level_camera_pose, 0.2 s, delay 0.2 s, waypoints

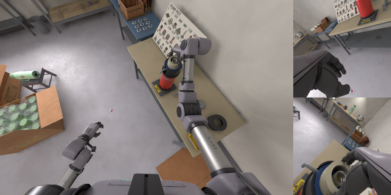R 196 550 478, 0 100 0, -47 0 88, 80, tips 15 -1 125, 25 94 126, 5 95 125, -12 43 56, -28 40 51. L -338 751 23, 0 100 0, -17 0 -98, 26, tips 15 -26 124, 22 -67 125, 5 -68 125, -11 -40 66, -27 -38 60. Base. Camera 924, 0 94 35, 100 0 0
R549638369500600500453500588080t500500500i500500500m500500500r500500500l500500500 L415688256500600500483500402026t500500500i500500500m500500500r500500500l500500500 B500500500

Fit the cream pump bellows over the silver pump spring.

R549638370500600500453500588078r500499500 Lt500499500
